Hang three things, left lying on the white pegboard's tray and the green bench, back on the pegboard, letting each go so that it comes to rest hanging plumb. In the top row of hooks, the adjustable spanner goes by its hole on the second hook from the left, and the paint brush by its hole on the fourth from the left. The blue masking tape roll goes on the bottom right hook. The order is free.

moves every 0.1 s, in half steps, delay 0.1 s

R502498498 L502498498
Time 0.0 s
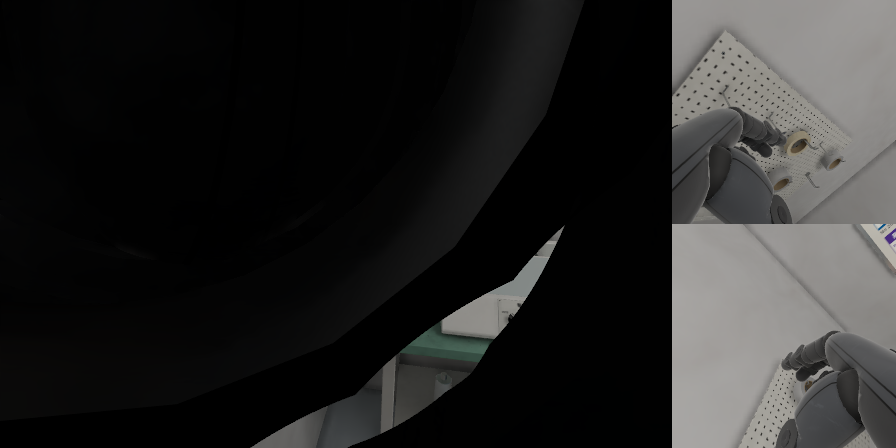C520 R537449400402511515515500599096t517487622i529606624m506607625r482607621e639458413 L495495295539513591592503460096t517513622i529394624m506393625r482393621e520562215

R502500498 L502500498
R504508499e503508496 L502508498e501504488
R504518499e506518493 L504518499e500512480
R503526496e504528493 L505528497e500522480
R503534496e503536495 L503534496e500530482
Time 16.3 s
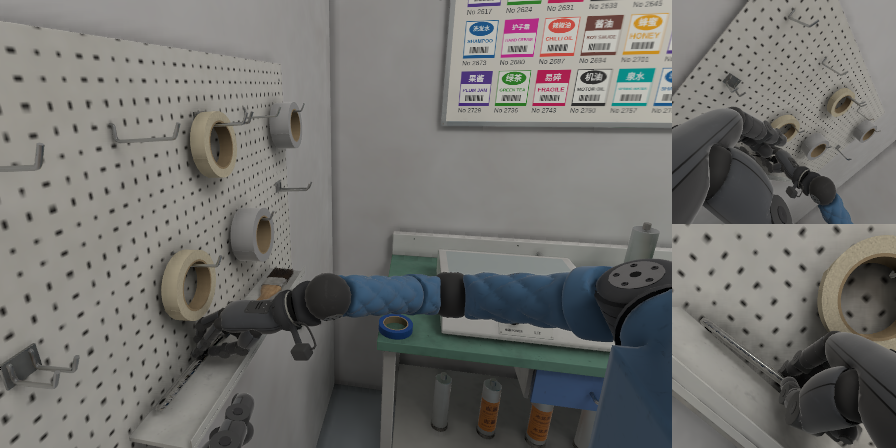C520 R450605387454588513413452510005t524570607i528592627m506590625r488533568e557597422 L495553295539512591592503460096t517513622i529394624m506393625r482393621e520610198

R515472497504500521500t497489505m500493499
R517472495505500517500t497485507i500495501m500494499
R522476494502500511500t499493503m500496499
R530478494t501502499
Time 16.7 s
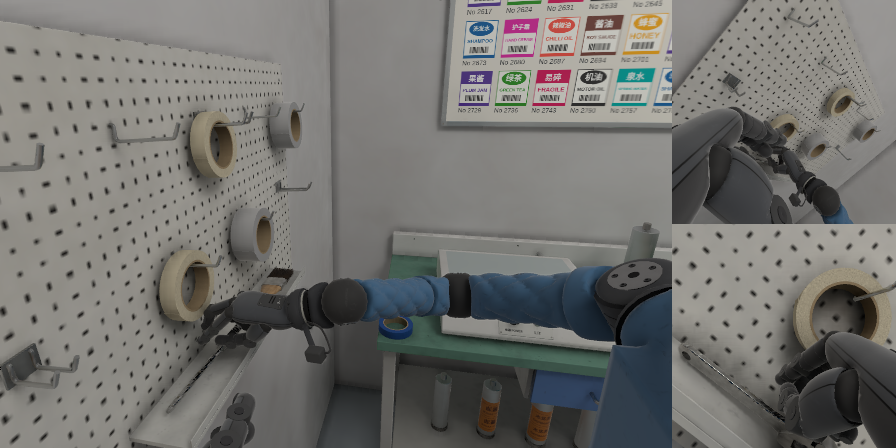C520 R453599386441579515421440509009t521559612i527586628m506583624r488533568e561598424 L495553295539512591592503460096t517513622i529394624m506393625r482393621e520610198

R532482494t501507497
Rt501506497
hold
hold
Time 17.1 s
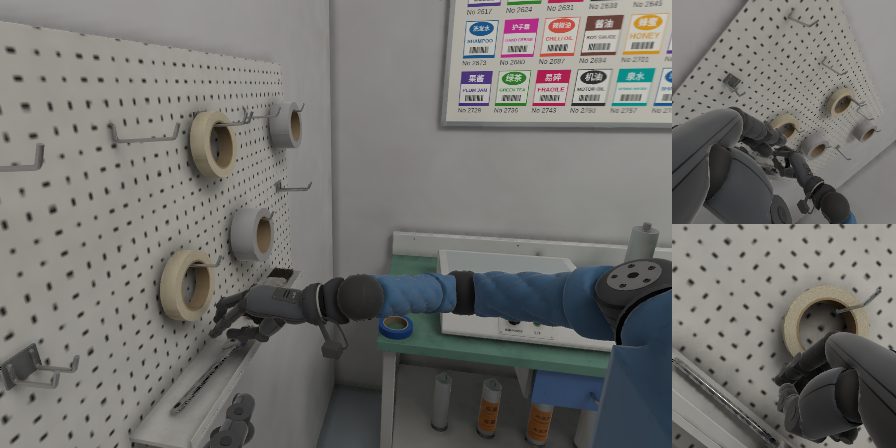C520 R457596386441579515421439509003t522564610i527585628m506581624r488533568e563597425 L495553295539512591592503460096t517513622i529394624m506393625r482393621e520610198

hold
R504496499t500501500i501506499m500512501
Ri501511498
Ri501512498m500513501
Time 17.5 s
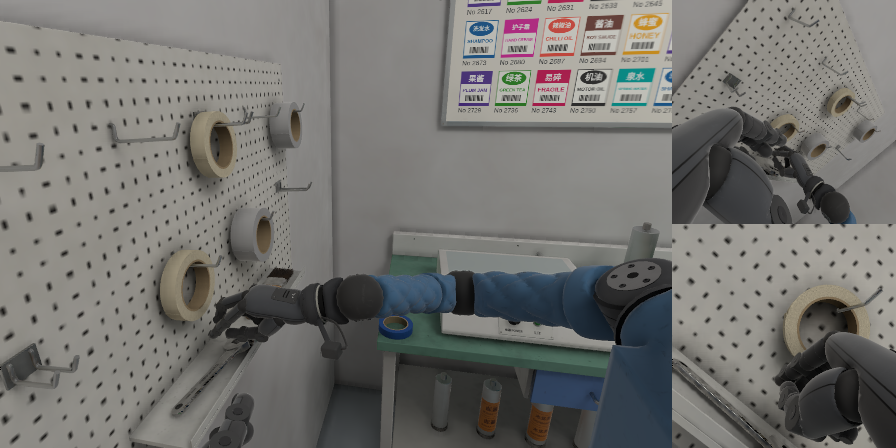C520 R457596386441579515421439509006t523565610i527588628m506586625r488533568e563597425 L495553295539512591592503460096t517513622i529394624m506393625r482393621e520610198

Ri501513497m500513499
Ri501512496m500512499
Rm500510499
Rm500505500
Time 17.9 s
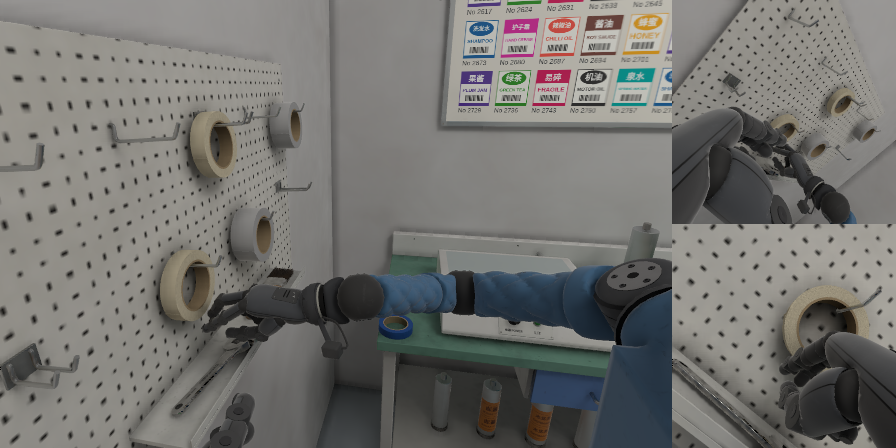C520 R457596386441579515421439509021t523565610i529602625m506602624r488533568e563597425 L495553295539512591592503460096t517513622i529394624m506393625r482393621e520610198

hold
hold
hold
R507498497496506489500
R511498494492512478500
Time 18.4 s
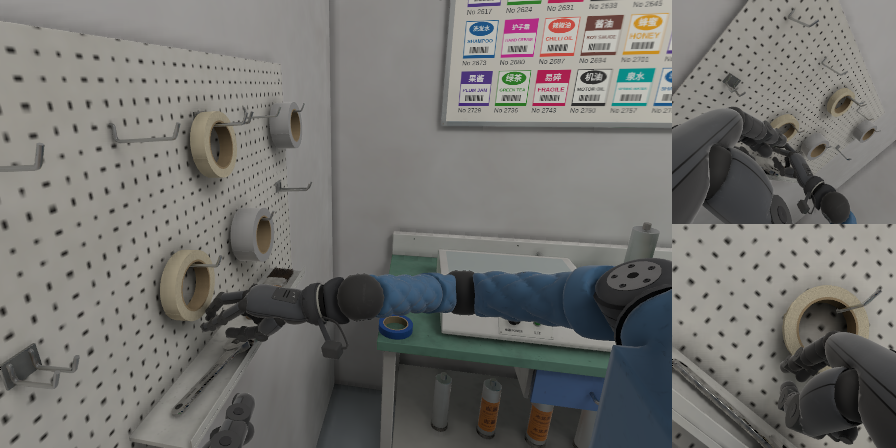C520 R458597386444581515419442511022t523565610i529602625m506606624r488533568e562597425 L495553295539513591592503460096t517513622i529394624m506393625r482393621e520610198

R512498490491512474500
R514498491489512473500
R514498491489514473500
R514498493490514471500
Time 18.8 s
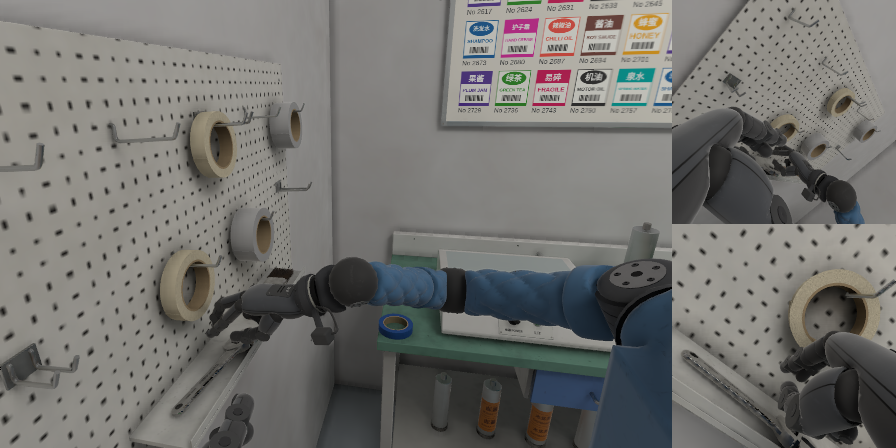C520 R461597384463592513411461524022t523565610i529602625m506606624r488533568e554593421 L495553295539512591592503460096t517513622i529394624m506393625r482393621e520610198

R514498493490514471500
R514498493491514474500
R514498493491514474500
R513500495490514471500
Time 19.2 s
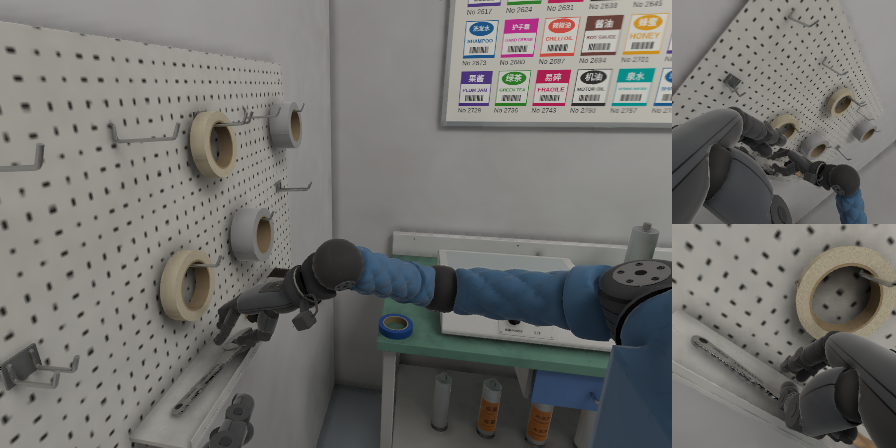C520 R464598382485598509408483536022t523565610i529602625m506606624r488533568e547590416 L495553295539512591592503460096t517513622i529394624m506393625r482393621e520610198

R513502495490514471500
R514506493491512476500
R509516496495506485500
R506526499497502493500e502504500
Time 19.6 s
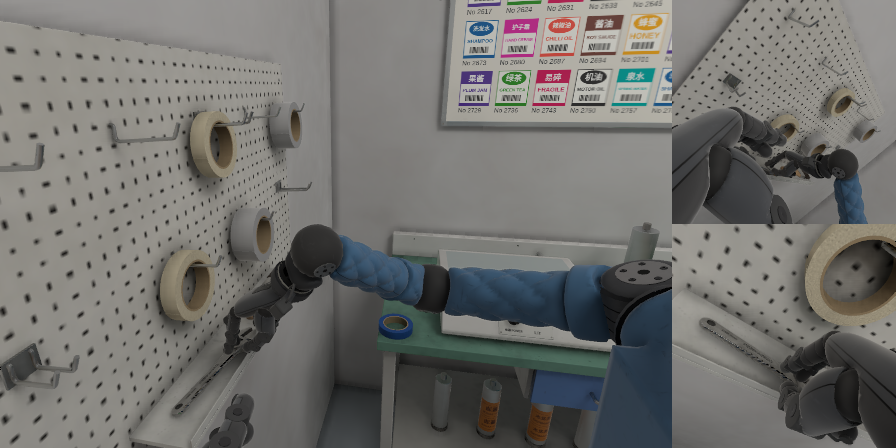C520 R467600381503600503410502544022t523565610i529602625m506606624r488533568e543588412 L495553295539512591592503460096t517513622i529394624m506393625r482393621e520610198

R504524499
R502514500
R498508502
R495506503
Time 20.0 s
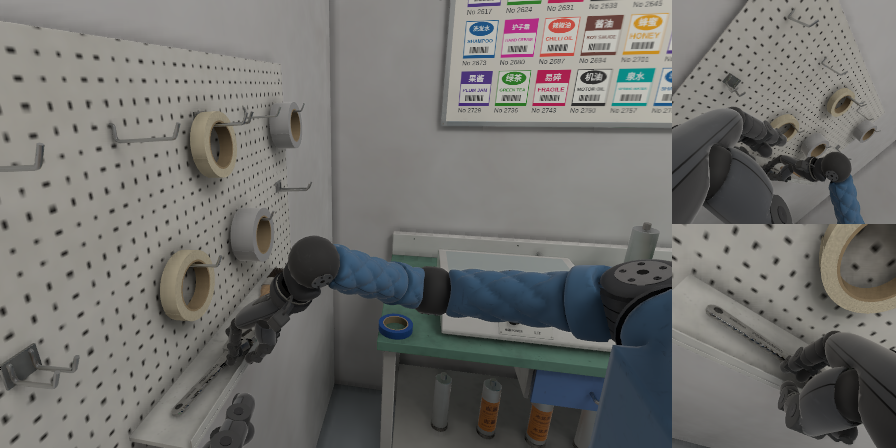C520 R467605381504600502410503544022t523565610i529602625m506605624r488533568e544589413 L495553295539512591592503460096t517513622i529394624m506393625r482393621e520610198

R493506503
R493506503m500501500
R493506503
R492504500m500502500
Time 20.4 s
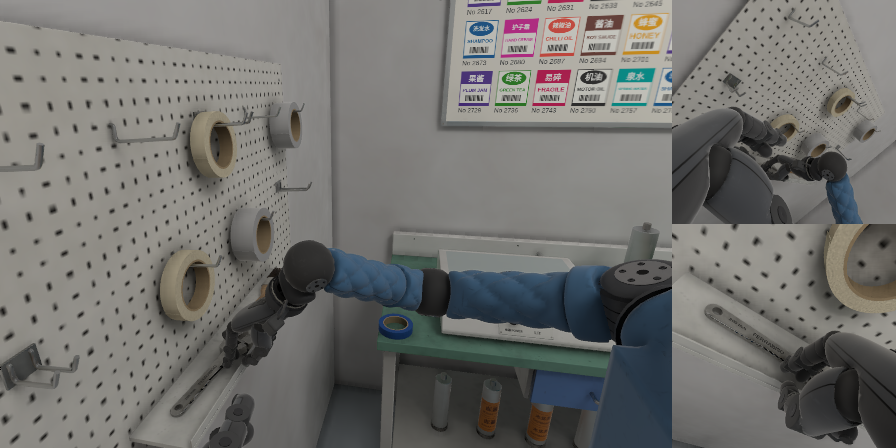C520 R465606381504600502410503544022t523565610i529602625m506605625r488533568e543590412 L495553295539512591592503460096t517513622i529394624m506393625r482393621e520610198

R489502502m500502500
R487500503m500502500
R487498503m500502500
R487498503m500501500
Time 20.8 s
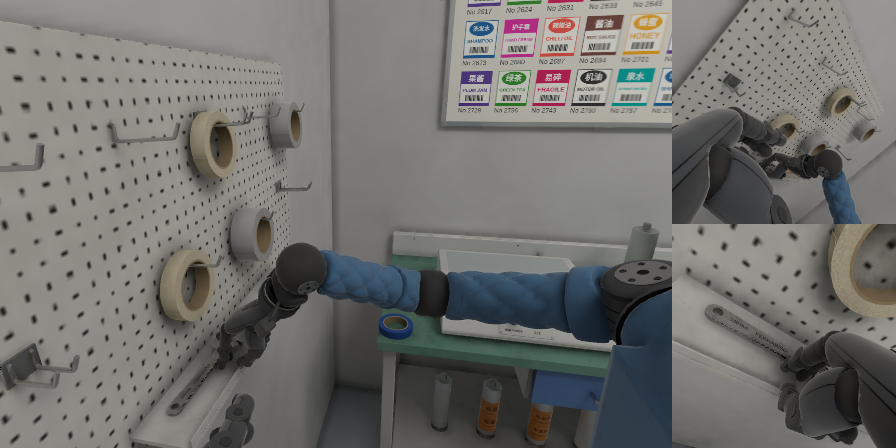C520 R462607382504600502410503544025t522563611i529602625m506607625r488533568e542589411 L495553295539512591592503460096t517513622i529394624m506393625r482393621e520610198

R487500503t502503498
R489502504t504508494m500499500
R491504504t505512492m500498500
Rt506514491i501506498
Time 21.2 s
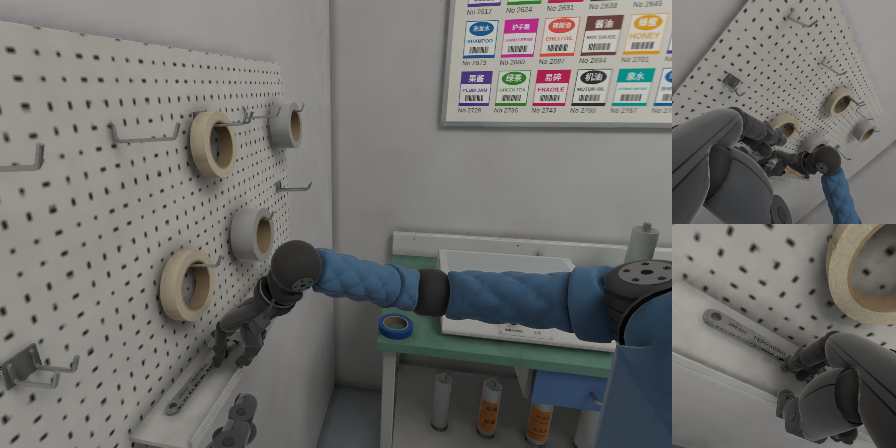C520 R460606382504600502410503544030t521558614i529602625m506606625r488533568e541589410 L495553295539512591592503460096t517513622i529394624m506393625r482393621e520610198

Rt506514490m500499500
Rt506514490
Ri500505498
Ri500502499
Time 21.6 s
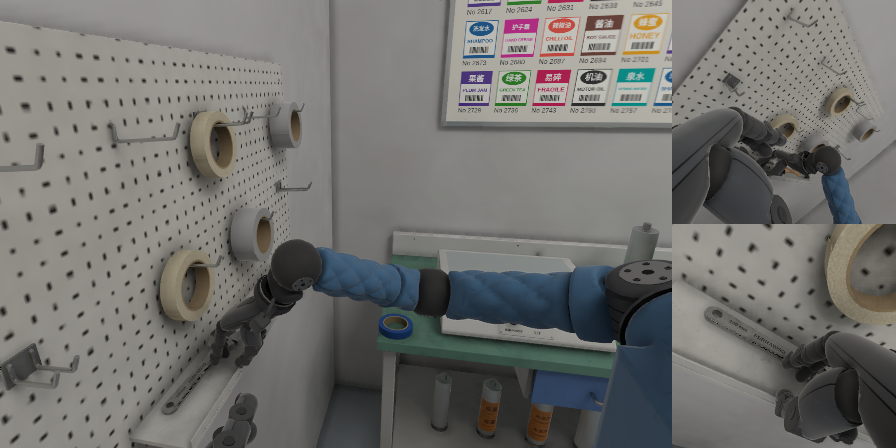C520 R461606382504600502410502544032t522558614i529608623m506605625r488533568e541589410 L495553295539513591592503460096t517513622i529394624m506393625r482393621e520610198

Ri500499500
R494506499t505514490i500497501
R500498498t504515490i500496502
R504492499i499495502
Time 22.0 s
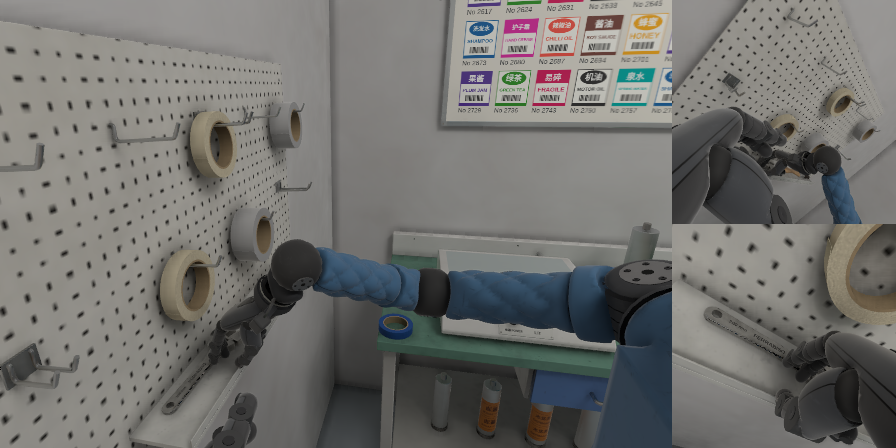C520 R460606382503600502410502544025t524565610i529608623m506605625r488533568e541589410 L495553295539512591592503460096t517513622i529394624m506393625r482393621e520610198

R505492503503492505500t501508494i499495502
R509494506503484513500i499495502
R508496512505478517500i500500501
R501498515504474519500i500503499
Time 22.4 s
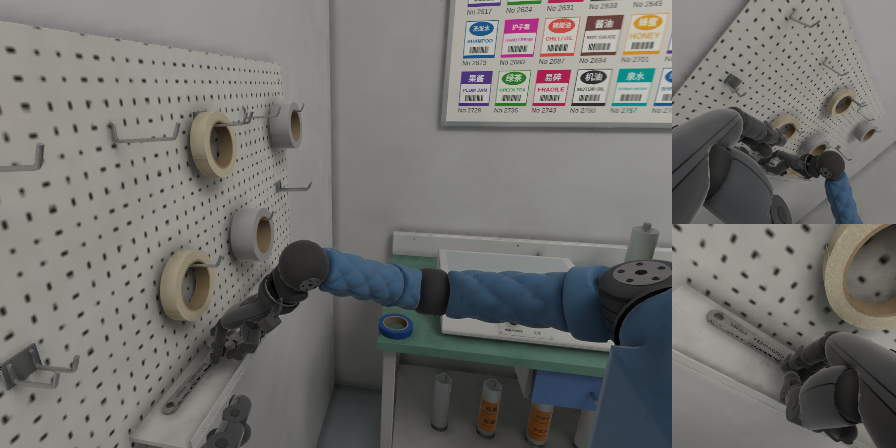C520 R460605384495600505406494534014t525573605i529602625m506605625r488533568e545590414 L495553295539512591592503460096t517513622i529394623m506393625r482393621e520610198

R497502516504474519500
R495502515504476519500
R485504513505482524500
R478508510507490526500
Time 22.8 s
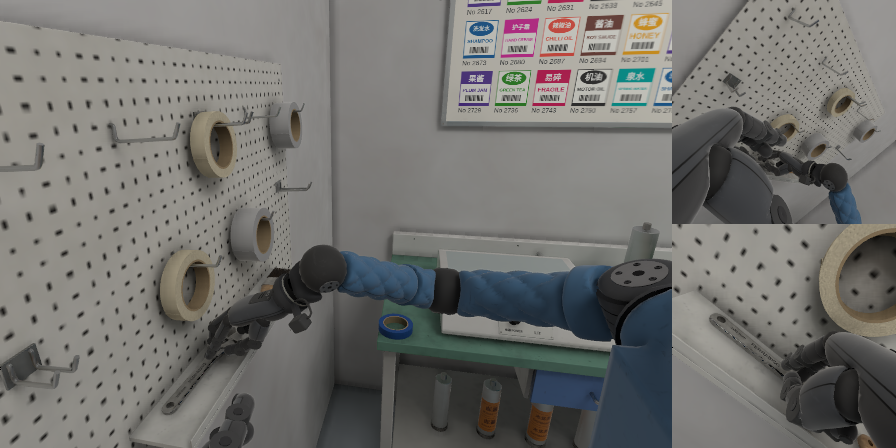C520 R457606387478597506404478516016t525573604i529606624m506605625r488533568e553594420 L495553295539513591592503460096t517513622i529394623m506393625r482393621e520610198

R474510507507496526500
R476508505506500522500
R487504501503500513500
R498500500
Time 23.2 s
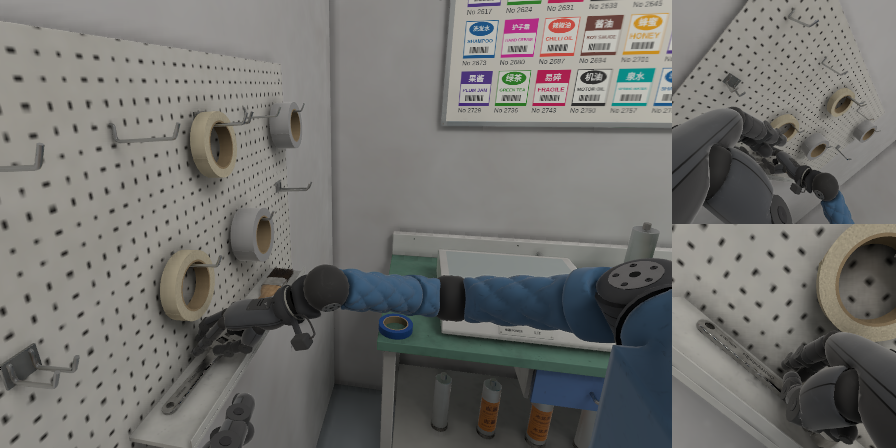C520 R452608388464593510408463513016t525573604i529606624m506605625r488533568e556598420 L495553295539512591592503460096t517513622i529394623m506393625r482393621e520610198

hold
hold
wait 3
R500496500
hold
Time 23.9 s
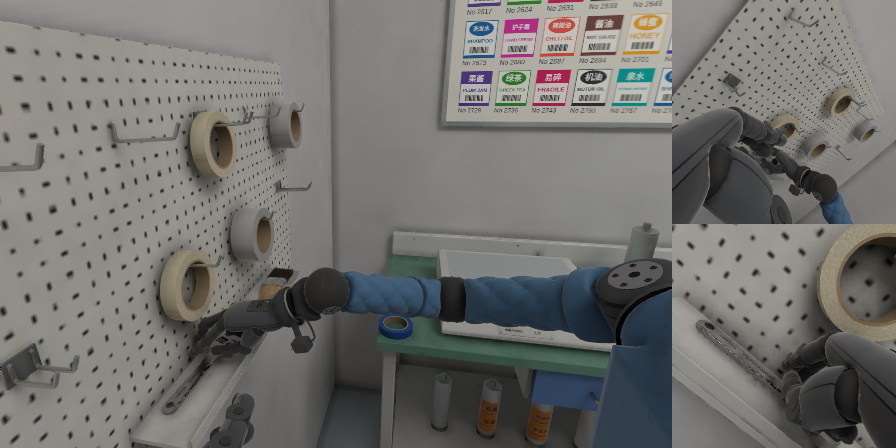C520 R451608389463593510408462513016t525573604i529606624m506605625r488533568e556598420 L495553295539512591592503460096t517513622i529394623m506393625r482393621e520610198

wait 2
Rt498494504
Rt498492506
Rt498492506
hold
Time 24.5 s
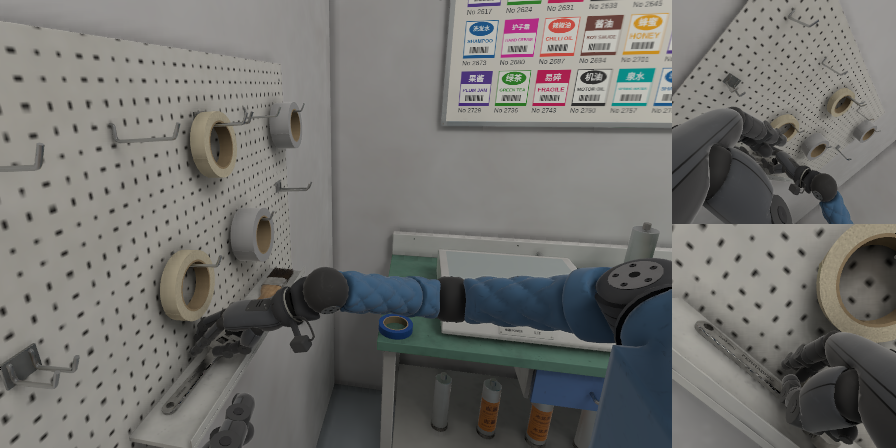C520 R451608389463593510408462513022t524567609i529606624m506605625r488533568e556598420 L495553295539512591592503460096t517513622i529394623m506393625r482393621e520610198

hold
hold
Rt500499500
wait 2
R502504498504502493500
R500508498507502487500
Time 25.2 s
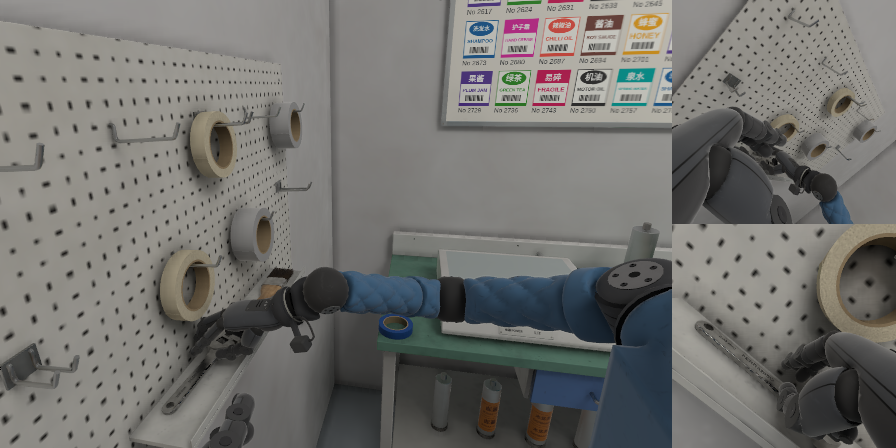C520 R451608389464593510408463513026t523563611i529606624m506605625r488533568e555598419 L495553295539512591592503460096t517513622i529394623m506393625r482393621e520610198

R498510498504500489500
R500510498
R502510500500500500500
R502508500499500504500
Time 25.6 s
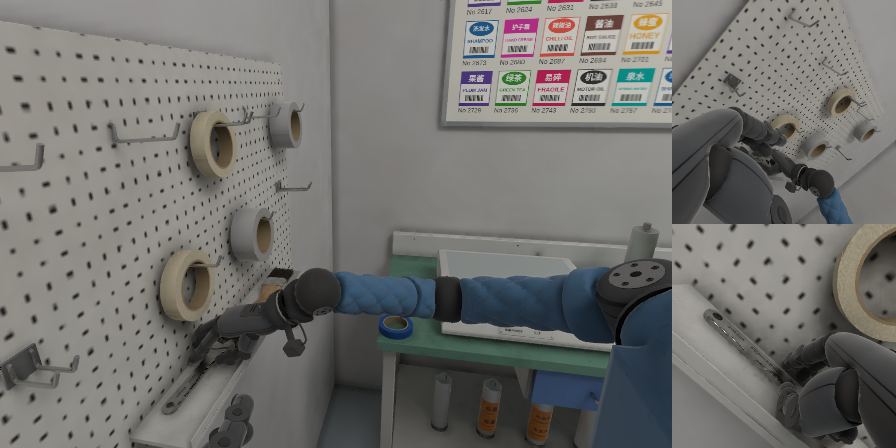C520 R451611388470595513406469513026t523563611i529606624m506605625r488533568e553597418 L495553295539512591592503460096t517513622i529394623m506393625r482393621e520610198

R500504500501500504500
R500504500501500504500t499499501
R500504500t499499501
R500504500502500502500t499499501
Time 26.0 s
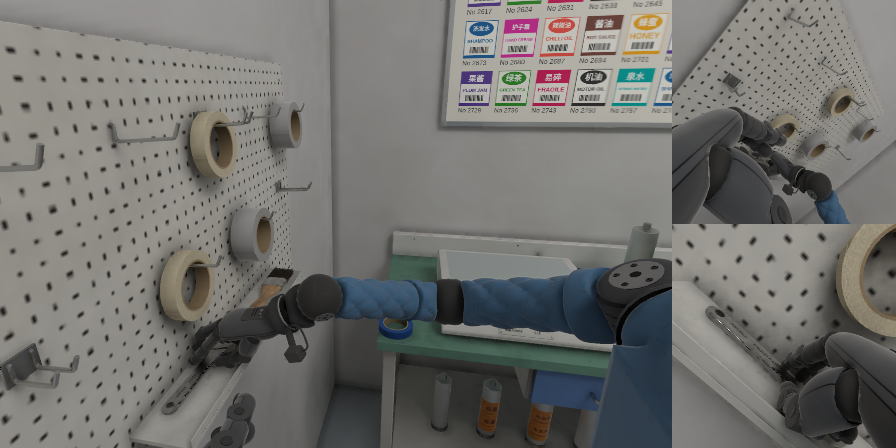C520 R451612388467594513407466512024t523565610i529606624m506605625r488533568e554599418 L495553295539512591592503460096t517513622i529394624m506393625r482393621e520610198

Rt499499500
Rt500498500
hold
Rt501496501
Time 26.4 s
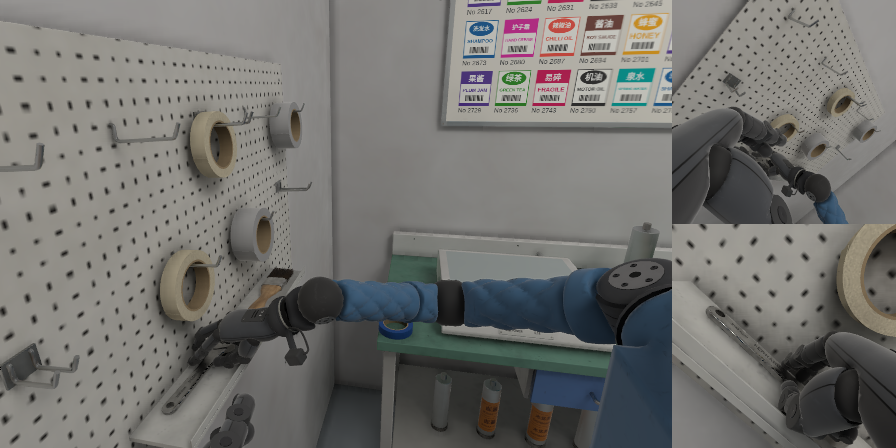C520 R450613388466593514407465512024t522565609i529606624m506605625r488533568e554599418 L495553295539512591592503460096t517513622i529394623m506393625r482393621e520610198

Rm500501500
R504500501499500496500t502496502
R504500499497500493500t501496504m500503499
R504500499t500496505
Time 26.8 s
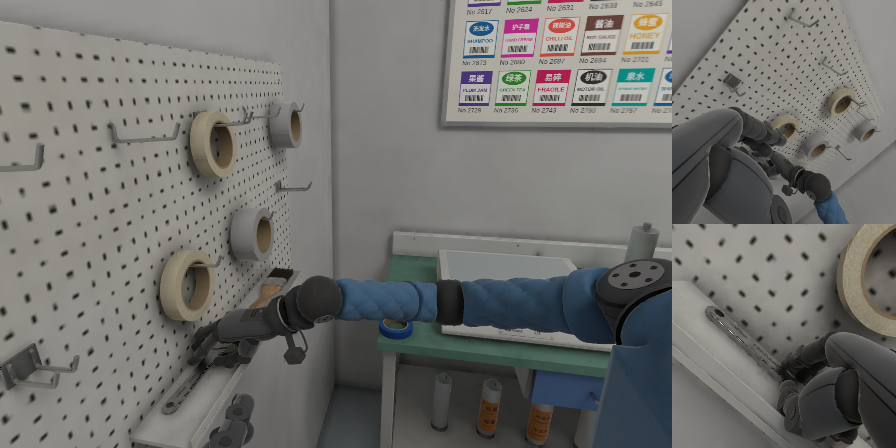C520 R450612389468594513407467512025t524564609i529606624m506605625r488533568e553598418 L495553295539512591592503460096t517513622i529394624m506393625r482393621e520610198

Rt499497505m500504499
Rt497497505
hold
Rt498498501m500492501
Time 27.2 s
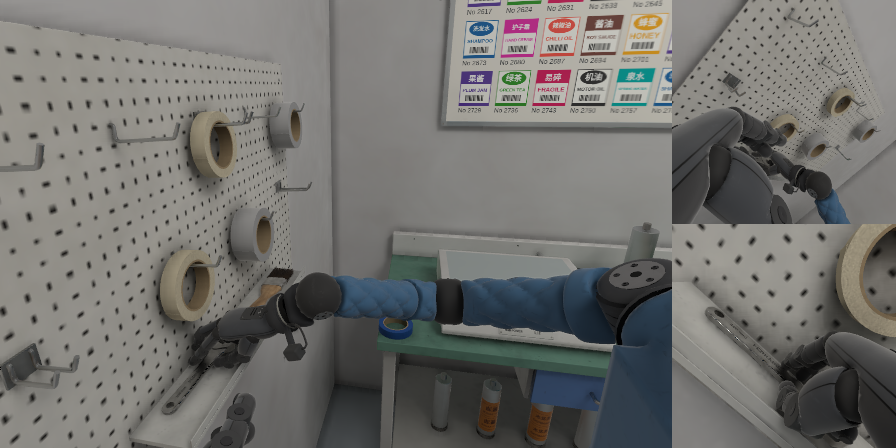C520 R451612388469594512406467513025t523565611i529606624m506607624r488533568e553598418 L495553295539512591592503460096t517513622i529394624m506393625r482393621e520610198

Rt498497500i500497501m500487501
Rt497493502i499488503
Rt497491502i499488503
Rt499492502i499488503
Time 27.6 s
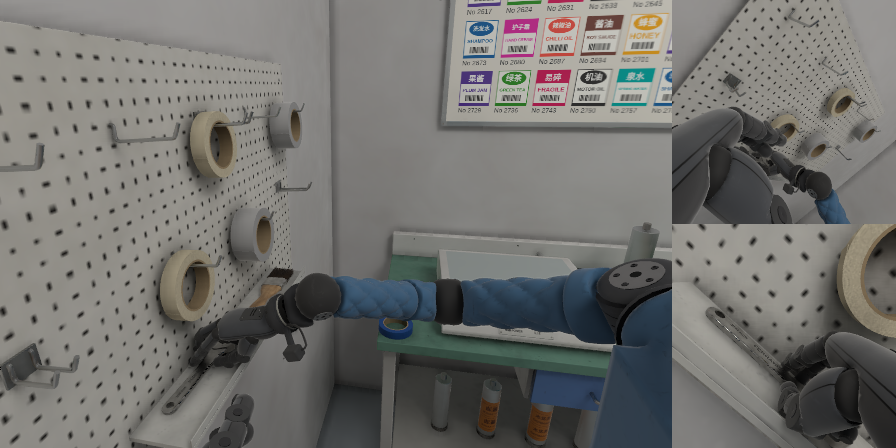C520 R450612388468594512406467512019t522563610i528600625m506598625r488533568e553598418 L495553295539512591592503460096t517513622i529394624m506393625r482393621e520610198

Rt501495501i499488502
Rt503501500i499488502
Rt504506499m500496501
Rt505510498
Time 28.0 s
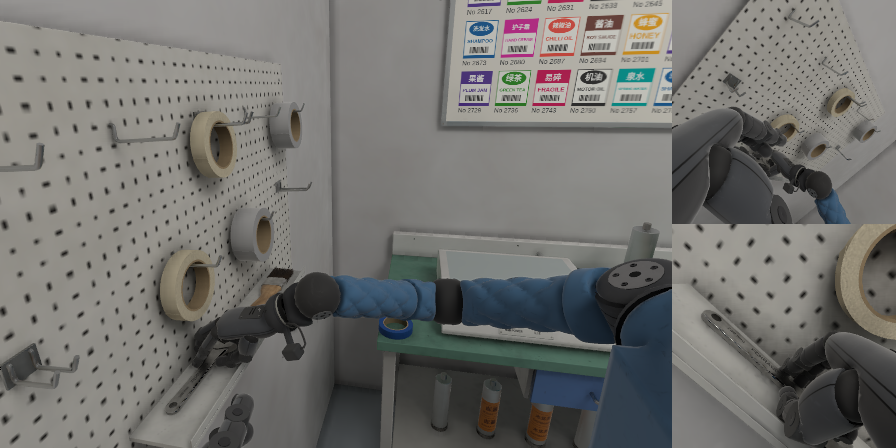C520 R450612388468594512407467513019t523560610i528595627m506595625r488533568e553598418 L495553295539512591592503460096t517513622i529394623m506393625r482393621e520610198

Rt502509499m500495500
Rt500509498i499490501
R504506501t498508498
Rt496506496
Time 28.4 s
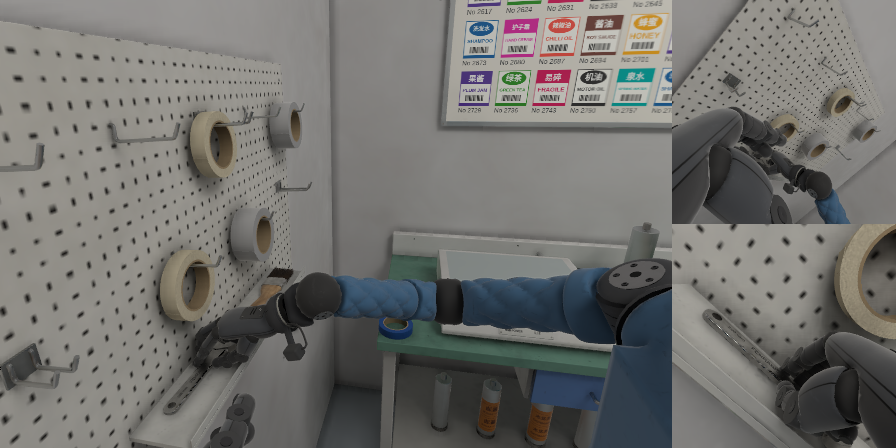C520 R450612388468594512407466513014t524565612i528596626m506595626r488533568e553598418 L495553295539512591592503460096t517513622i529394624m506393625r482393621e520610198

Rt495501498m500495500
R502504502502502502500t492492501
R502500502503500507500t494492502e505500505
R504496503504500509500t497491502m500494500
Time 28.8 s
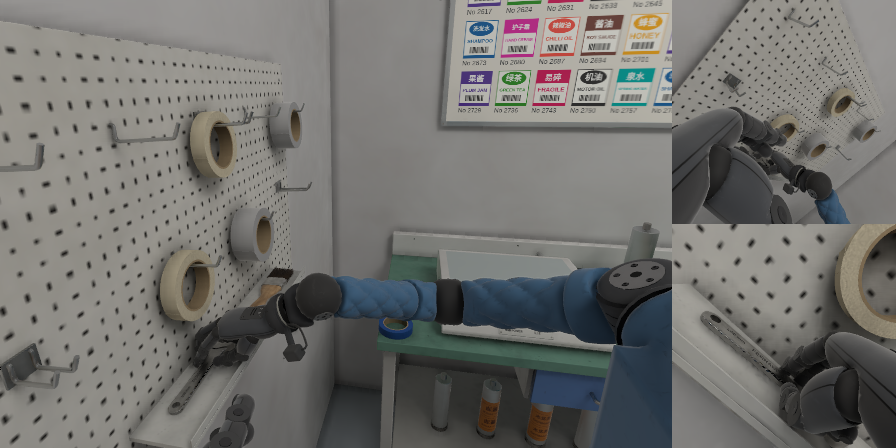C520 R450612388466593513407465513015t519563612i528594626m506596626r488533568e554598418 L495553295539512591592503460096t517513622i529394623m506393625r482393621e520610198

R506494501504500509500
R506488501503500507500t509507497
R506484501501500506500t510513495i500495501m500496500
R504486499t510513495i499493500m500496500
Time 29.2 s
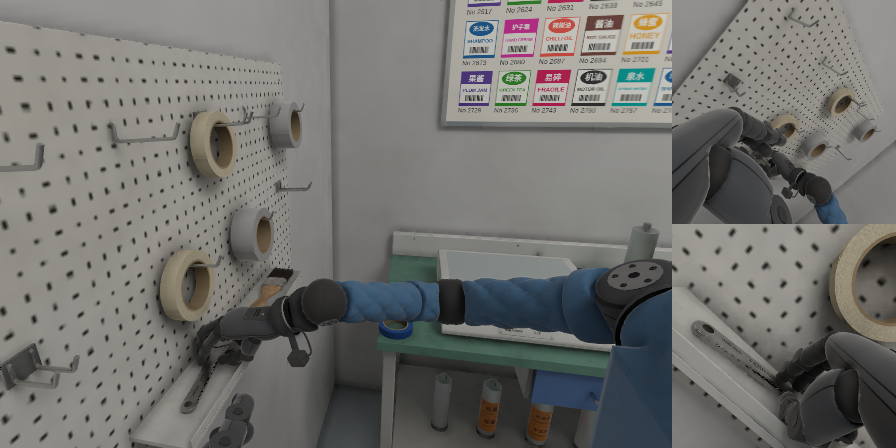C520 R450610389461591515410459512014t521559613i527588627m506591625r488533568e556599420 L495553295539512591592503460096t517513622i529394623m506393625r482393621e520610198

Rt507514492i499492500
Rt499501499i499493500
Rt496495502i499494500
Rt494493503i499492500
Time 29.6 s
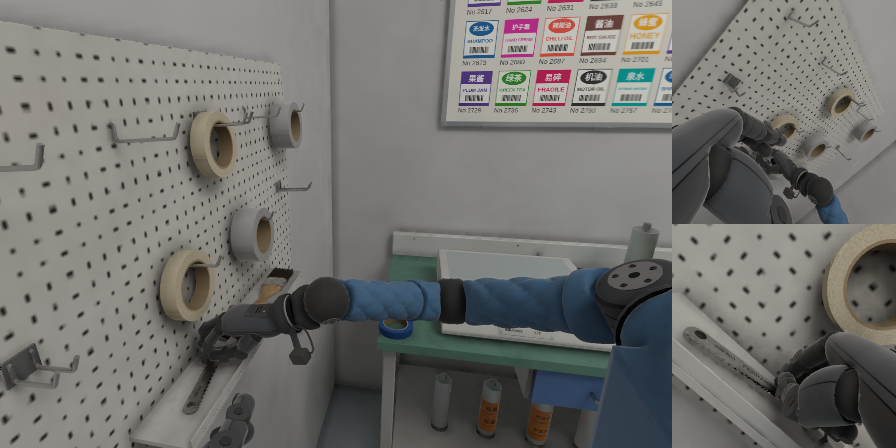C520 R450609389459590515410458512000t528570608i527582628m506587626r488533568e556599420 L495553295539512591592503460096t517513622i529394624m506393625r482393621e520610198

Ri499492500
Ri499492500
R502498500
hold
